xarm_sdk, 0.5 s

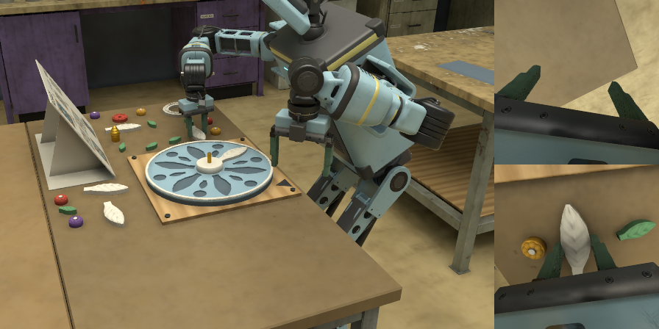R 413 -243 19, -1 0 -100, 99 13 -1, 44. L 422 496 243, 0 0 -100, -69 72 0, 110. Base. Camera 1000 1500 835, -36 -81 -46, -92 40 1
right.set_servo_cartesian([412.9, -243.0, 19.4, -179.6, 0.2, 97.3])
right.set_gripper_position(340)
left.set_servo_cartesian([422.1, 495.9, 242.7, 179.8, 0.1, -136.2])
left.set_gripper_position(850)
base.move(0.0, 0.0, 0.0)

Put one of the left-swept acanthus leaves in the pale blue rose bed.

right.set_servo_cartesian([415.6, -235.5, 64.7, -179.7, 0.1, 110.9])
right.set_gripper_position(303)
left.set_servo_cartesian([421.9, 496.0, 242.9, 179.8, 0.1, -136.2])
